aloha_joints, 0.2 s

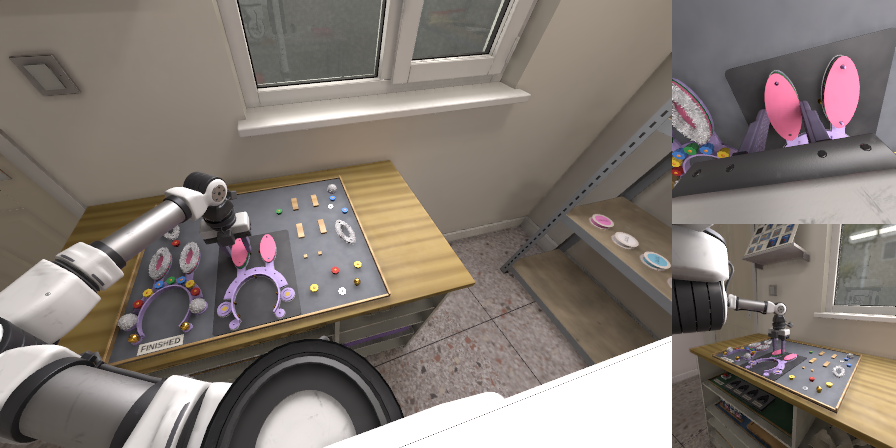R joints -71 94 97 109 88 82 144, 694 144 38, 0 0 -100, -1 -100 0, 44. Torso joints 609. Base. Camera 245 -20 598, 63 -17 -75, -26 -96 0
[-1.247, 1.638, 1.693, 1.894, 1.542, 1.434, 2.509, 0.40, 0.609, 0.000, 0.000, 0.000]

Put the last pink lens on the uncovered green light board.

[-1.245, 1.628, 1.706, 1.893, 1.557, 1.424, 2.508, 0.32, 0.609, 0.000, 0.000, 0.000]
